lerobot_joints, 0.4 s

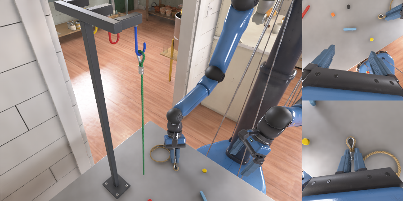R joints 3 12 68 22 -64 123, 565 -165 18, 30 33 -89, 73 -68 0, 14. L joints -14 5 112 4 -94 151, 516 86 203, 36 -17 -92, -68 -72 -13, 94. Torso joints 772. Camera 1084 134 882, -57 -51 -64, -67 74 1
{"right_j1.pos": 3.0, "right_j2.pos": 12.0, "right_j3.pos": 68.1, "right_j4.pos": 22.4, "right_j5.pos": -64.3, "right_j6.pos": 123.0, "right_grip.pos": 15, "left_j1.pos": -14.4, "left_j2.pos": 4.9, "left_j3.pos": 111.9, "left_j4.pos": 4.4, "left_j5.pos": -94.0, "left_j6.pos": 150.6, "left_grip.pos": 100, "t1.pos": 772.1}

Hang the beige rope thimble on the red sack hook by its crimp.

{"right_j1.pos": 3.4, "right_j2.pos": 10.6, "right_j3.pos": 74.1, "right_j4.pos": 21.8, "right_j5.pos": -68.6, "right_j6.pos": 124.6, "right_grip.pos": 0, "left_j1.pos": -14.4, "left_j2.pos": 4.9, "left_j3.pos": 112.0, "left_j4.pos": 4.3, "left_j5.pos": -94.0, "left_j6.pos": 150.6, "left_grip.pos": 100, "t1.pos": 772.1}
